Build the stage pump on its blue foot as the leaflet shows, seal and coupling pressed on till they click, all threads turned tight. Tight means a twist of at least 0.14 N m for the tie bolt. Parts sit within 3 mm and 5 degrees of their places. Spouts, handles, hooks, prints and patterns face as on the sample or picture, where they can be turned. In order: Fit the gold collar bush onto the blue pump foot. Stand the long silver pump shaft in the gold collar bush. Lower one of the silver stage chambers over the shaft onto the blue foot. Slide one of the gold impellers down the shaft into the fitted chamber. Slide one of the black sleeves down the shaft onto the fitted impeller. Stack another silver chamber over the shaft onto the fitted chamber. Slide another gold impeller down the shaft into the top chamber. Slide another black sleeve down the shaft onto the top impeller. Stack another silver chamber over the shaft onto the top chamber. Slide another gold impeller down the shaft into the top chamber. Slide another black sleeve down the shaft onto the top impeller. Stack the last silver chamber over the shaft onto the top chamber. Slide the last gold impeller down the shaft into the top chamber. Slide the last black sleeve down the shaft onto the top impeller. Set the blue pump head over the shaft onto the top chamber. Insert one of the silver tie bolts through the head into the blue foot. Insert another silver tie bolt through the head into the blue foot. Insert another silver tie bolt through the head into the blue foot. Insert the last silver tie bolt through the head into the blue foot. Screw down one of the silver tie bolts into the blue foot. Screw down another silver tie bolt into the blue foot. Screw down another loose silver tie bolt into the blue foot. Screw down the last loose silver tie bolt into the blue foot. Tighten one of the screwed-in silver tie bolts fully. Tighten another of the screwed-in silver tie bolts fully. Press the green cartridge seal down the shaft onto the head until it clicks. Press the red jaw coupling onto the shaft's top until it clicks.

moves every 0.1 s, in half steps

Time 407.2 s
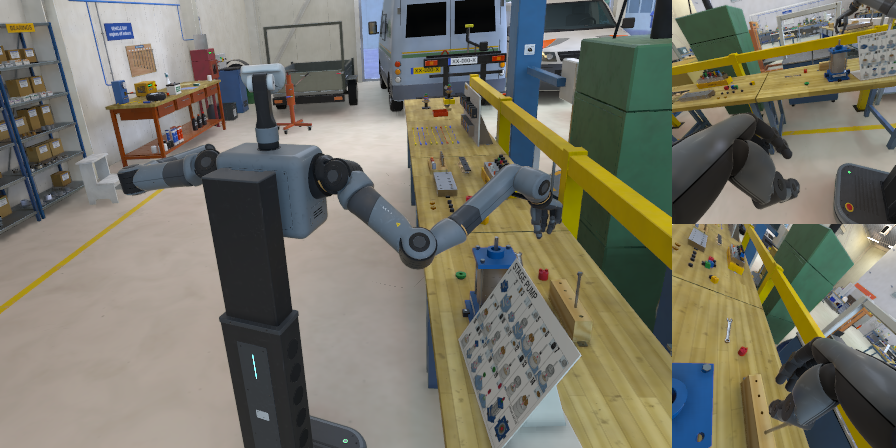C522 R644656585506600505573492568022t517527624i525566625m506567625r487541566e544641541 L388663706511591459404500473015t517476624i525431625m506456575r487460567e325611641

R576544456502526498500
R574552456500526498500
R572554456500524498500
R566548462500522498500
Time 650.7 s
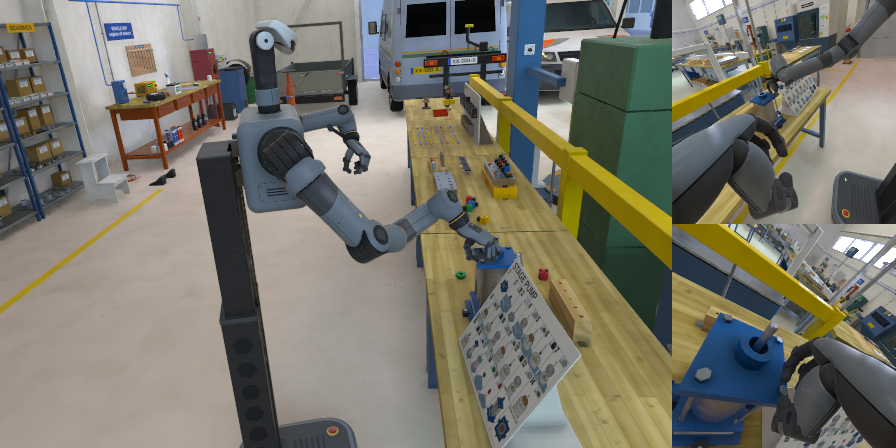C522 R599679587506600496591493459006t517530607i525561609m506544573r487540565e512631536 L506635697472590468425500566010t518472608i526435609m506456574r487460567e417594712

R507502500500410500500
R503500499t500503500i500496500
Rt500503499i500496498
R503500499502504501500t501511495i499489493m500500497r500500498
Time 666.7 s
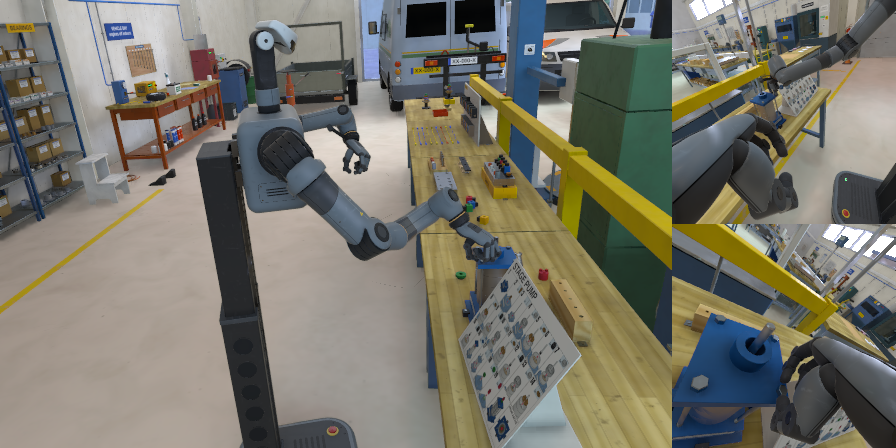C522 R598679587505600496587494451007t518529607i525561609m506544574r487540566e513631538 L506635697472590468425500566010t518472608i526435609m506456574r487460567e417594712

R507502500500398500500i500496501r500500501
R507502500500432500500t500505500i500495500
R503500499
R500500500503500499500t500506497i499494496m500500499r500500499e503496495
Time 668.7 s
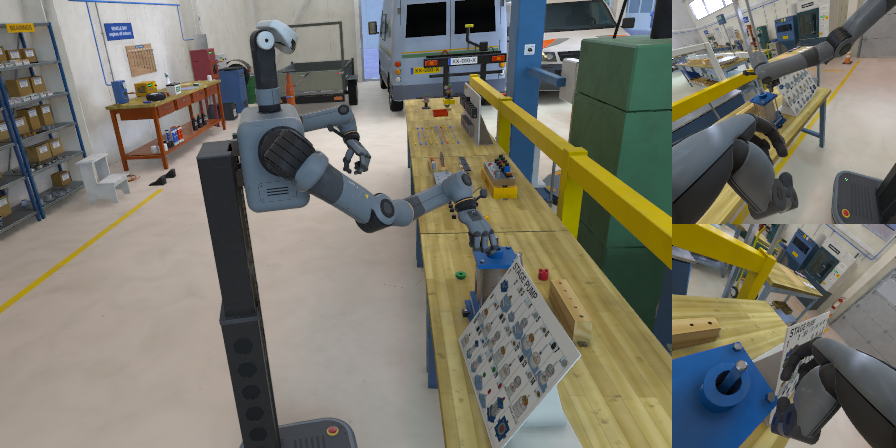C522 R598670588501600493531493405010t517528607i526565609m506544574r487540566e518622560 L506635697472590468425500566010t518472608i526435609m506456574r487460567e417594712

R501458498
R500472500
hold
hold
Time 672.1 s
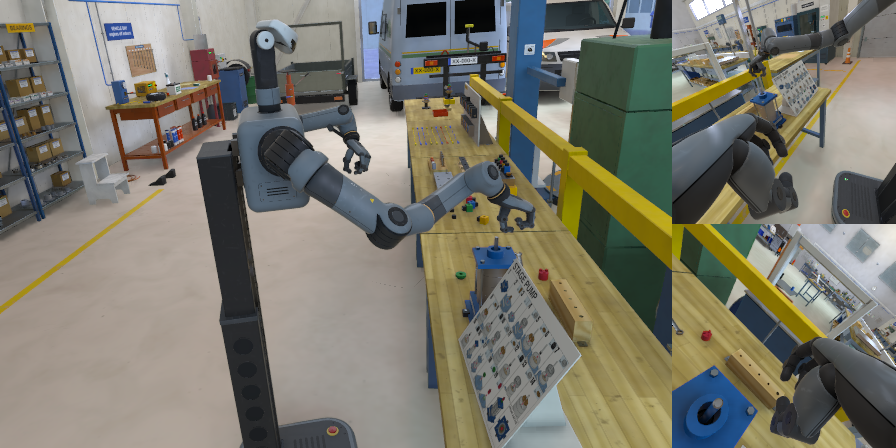C522 R623654584506600501599493513010t517528607i526565609m506544575r487540567e524618526 L506635697472590468425500566010t518472608i526435609m506456574r487460567e417594712

R515514497500462500500
R508520498500464500500
R503524499500464500500
R500528500500464500500
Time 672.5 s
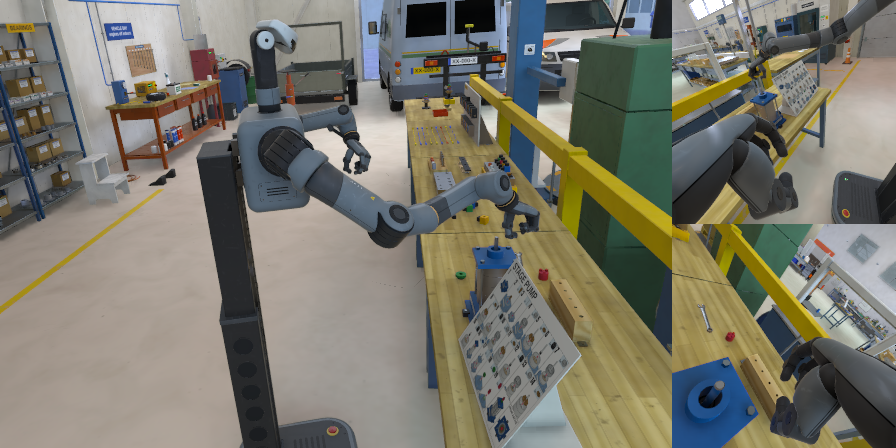C522 R625659584506600502592494540010t517528607i526565609m506544575r487540567e525615524 L506635697472590468425500566010t518472608i526435609m506456574r487460567e417594712

R498528499502464501500
R499528497502464501500
R501528498500462500500
R500528500500462500500
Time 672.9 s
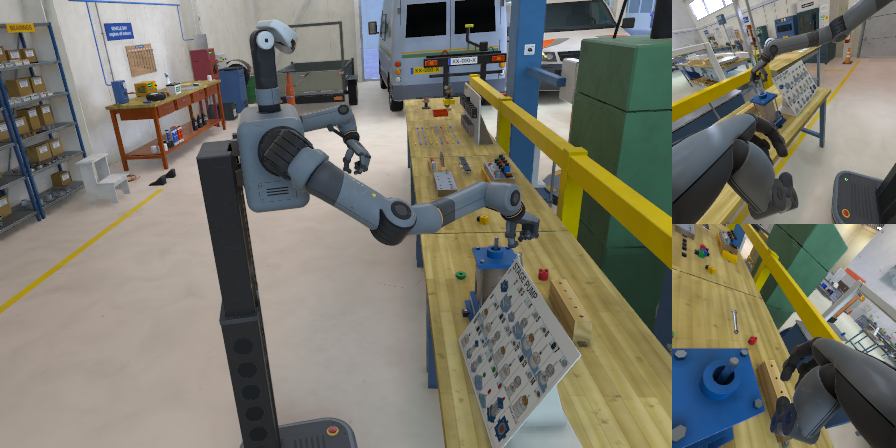C522 R624665584504600504577494563010t517528607i526565609m506544575r487540567e526613523 L506635697472590468425500566010t518472608i526435609m506456574r487460567e417594712

R500528500500464500500
R500524500501468498500
R500522500500472500500
R500514500500480500500
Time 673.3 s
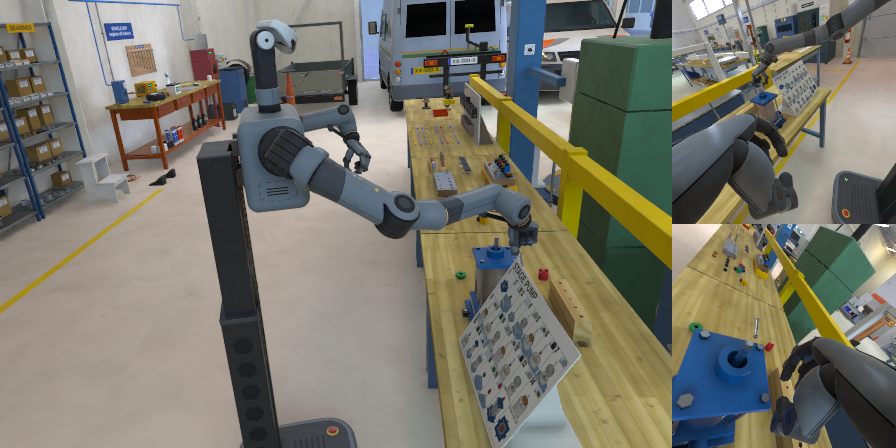C522 R625670584504600505561494579010t517528607i526565609m506544575r487540567e529610526 L506635697472590468425500566010t518472608i526435609m506456574r487460567e417594712

R500508500500488500500
R500504500500494500500
hold
R498500499
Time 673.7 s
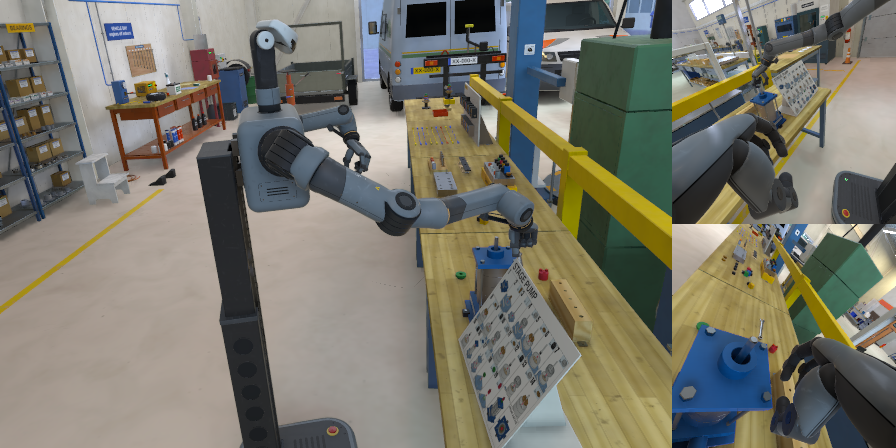C522 R625671584504600506558493581010t517528607i526565609m506544575r487540567e530610527 L506635697472590468425500566010t518472608i526435609m506456574r487460567e417594712

hold
R498502499
R496510502
R492520507
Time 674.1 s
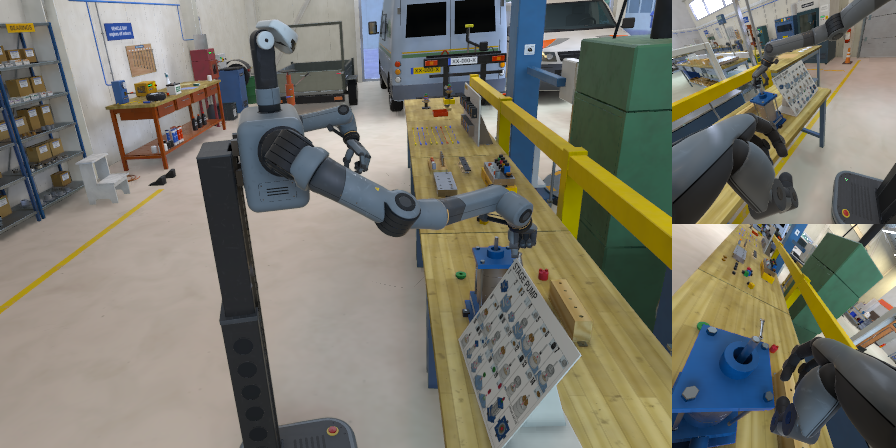C522 R624672585503600506558493581010t517528607i526565609m506544575r487540567e530610527 L506635697472590468425500566010t518472608i526435609m506456574r487460567e417594712

R493522505
R497518501
R500514500
R500512500
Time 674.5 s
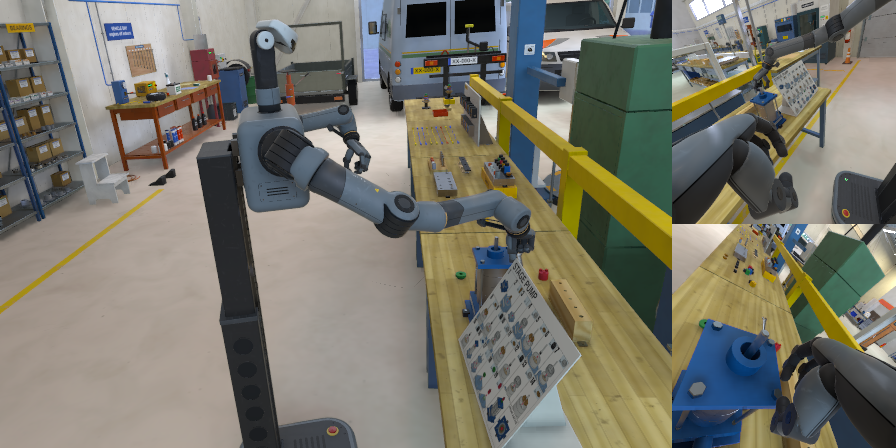C522 R623676585503600506558493581010t517528607i526565609m506544575r487540567e529611529 L506635697472590468425500566010t518472608i526435609m506456574r487460567e417594712

R500510500
R500510500
R500510500
R500510500t500502500i500497500
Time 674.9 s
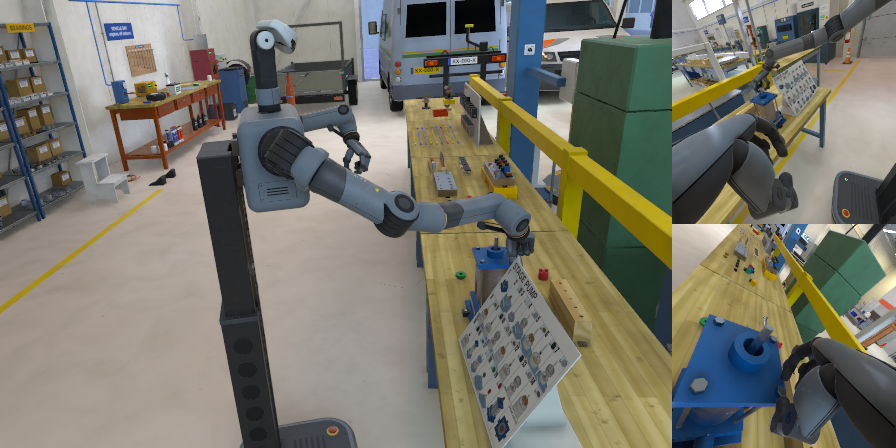C522 R623678585503600506558493581010t517528607i526565609m506544575r487540567e529612530 L506635697472590468425500566010t518472608i526435609m506456574r487460567e417594712

R502508501t500505500i499495500
R501506503i500495500
R501502503500504500500i500495499
R500500500500506500500i499495500
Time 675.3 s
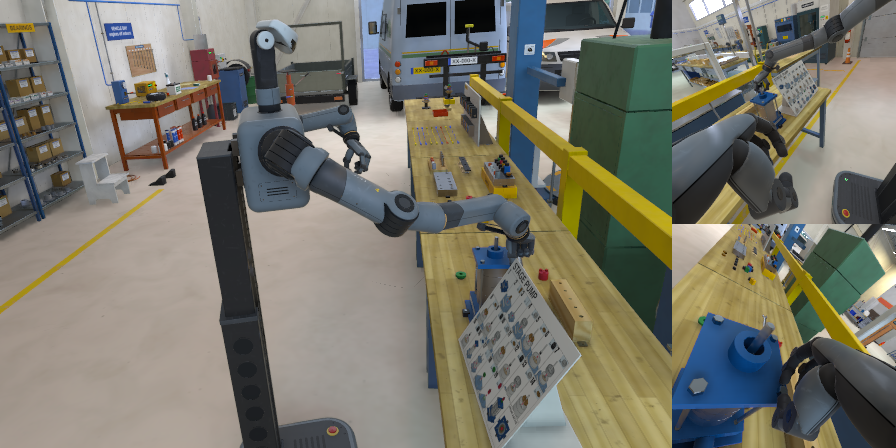C522 R623679586503600506559493580003t517532608i525559609m506544575r487540567e529612531 L506635697472590468425500566010t518472608i526435609m506456574r487460567e417594712

R500500500500506500500t501501499i500496498m500500499r500500499
R500500500500512500500m500500498r500500498
R499502497499536502500t501503499i500496498e477530487
R498502496499562502500m500500498r500500498
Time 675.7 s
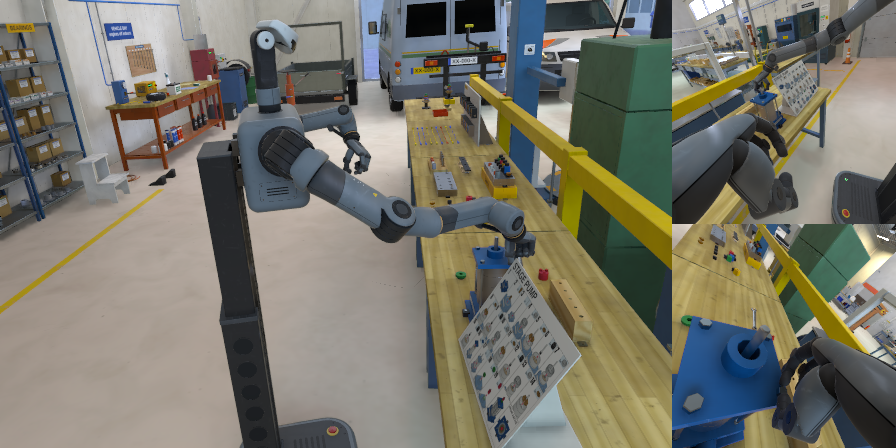C522 R624679585503600504574495567002t517532607i525557608m506544573r487540565e527615529 L506635697472590468425500566010t518472608i526435609m506456574r487460567e417594712

R498502496498576499500
R498502496499586497500
R498502496501594498500t500501499i500498499
R497504498500598500500t500499500i500500499
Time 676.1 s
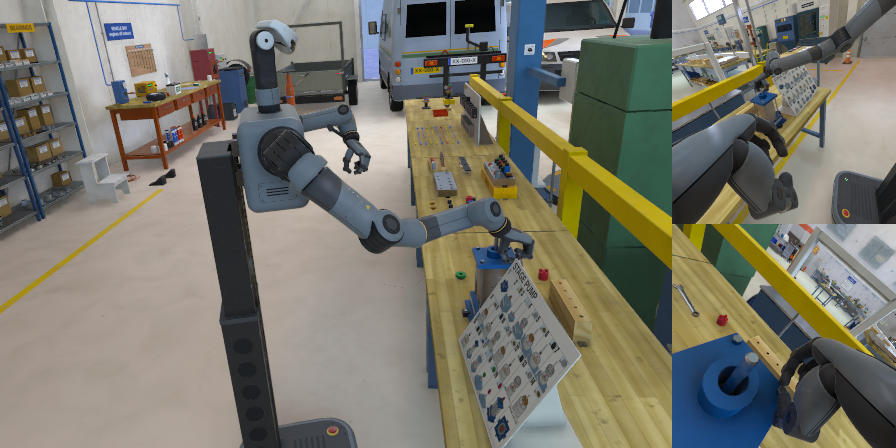C522 R623679585506600501599494509001t517533607i525557609m506544572r487540564e520624534 L506635697472590468425500566010t518472608i526435609m506456574r487460567e417594712

R495502497498584499500t500498500i500501499m500500501r500500501
R494500499498550499500i500502500
R497498498498502499500t500497500i500502500
R498500499500448500500t500496500i500502500
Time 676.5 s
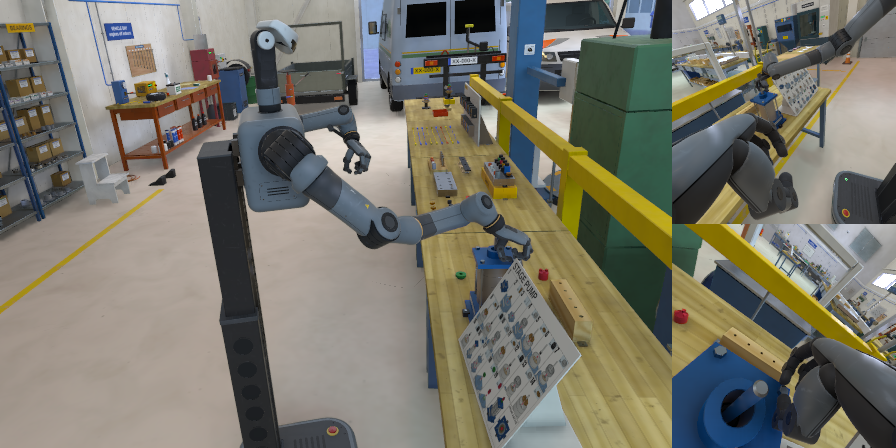C522 R623679585506600499599494488005t517530607i525559608m506544573r487540565e519625542 L506635698472590468425500566010t518472608i526435609m506456574r487460567e417594712

R500500496500410500500i501505500
R503500495500400500500m500500501r500500501
R505498499500404500500t500503501i500500501m500500502r500500502
R507500504500414500500t500504501i500500501
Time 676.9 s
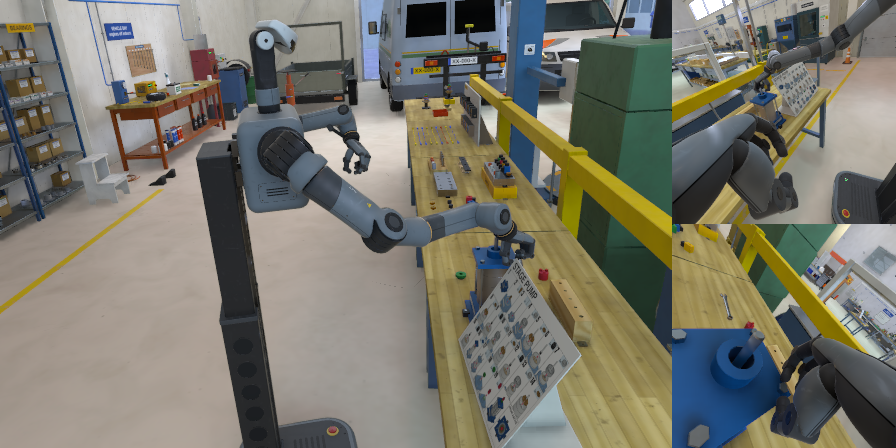C522 R623680584505600502584495554008t517529607i525563609m506544574r487540566e522621530 L506635697472590468425500566010t518472608i526435609m506456574r487460567e417594712

R506500506502422501500i500501500
R503498506502436501500t500503500
R501496503503468499500t500503500i500501500
R499498502503494499500t500500499
